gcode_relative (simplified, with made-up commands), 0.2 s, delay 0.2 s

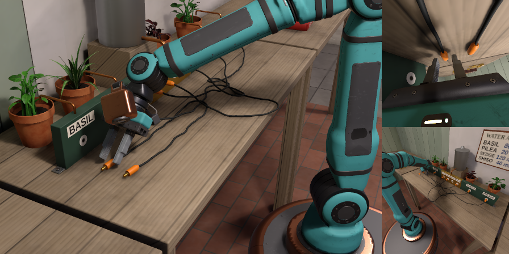R 550 407 26, 5 71 -71, -100 7 0, 30. Camera -23 1138 627, 39 -78 -49, -89 -45 1

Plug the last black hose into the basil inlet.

G91 G1 X0.0 Y0.0 Z0.0 A0.0 B0.0 C0.0 S30.9
